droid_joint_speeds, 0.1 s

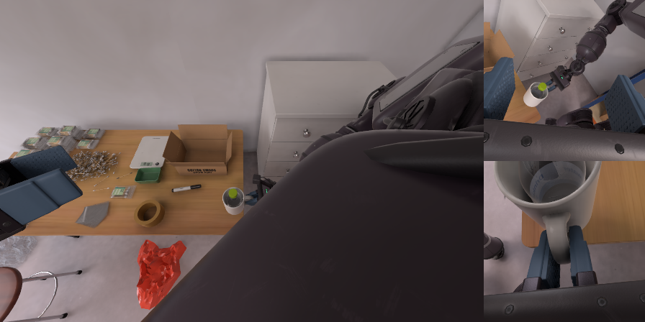R joints 28 73 -67 120 -56 -21 -85, 407 -231 124, 52 60 -61, 76 -65 1, 14. L joints 51 34 -7 136 -89 67 -2, 524 44 532, -1 -98 -20, -93 -7 36, 94. Torso joints 109. Camera 275 -50 718, 39 -40 -83, -71 -71 0

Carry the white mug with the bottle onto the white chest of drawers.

[0.16, 0.45, 0.09, 0.49, 0.65, -0.44, -0.03, 1.00, 0.00, 0.00, 0.00, 0.00, 0.00, 0.00, 0.00, 0.00, 0.000]
